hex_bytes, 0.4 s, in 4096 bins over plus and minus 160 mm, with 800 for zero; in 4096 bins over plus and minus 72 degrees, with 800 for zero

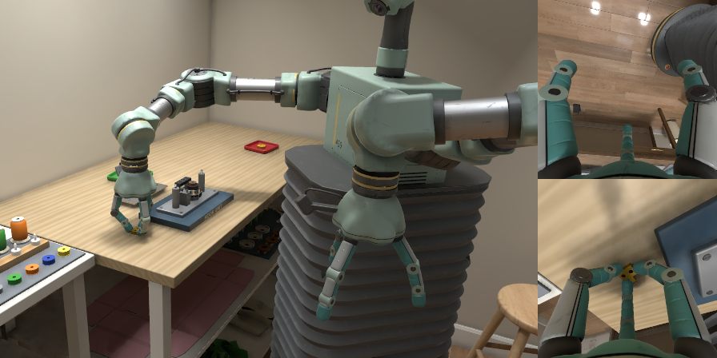R -284 540 1059, 0 100 0, 99 0 14, 20, tips 0 -16 146, 16 9 146, -16 10 146. L 152 379 595, 0 100 0, -29 0 96, 142, tips 0 82 147, 71 -41 147, -71 -41 147. Base. Camera 555, 2 35 94, 100 -6 0

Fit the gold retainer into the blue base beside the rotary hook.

8028007067FD7FF74FF5D8007E981D81E8148197DE81681A800800800800800800000800800800800800800800800800800800800
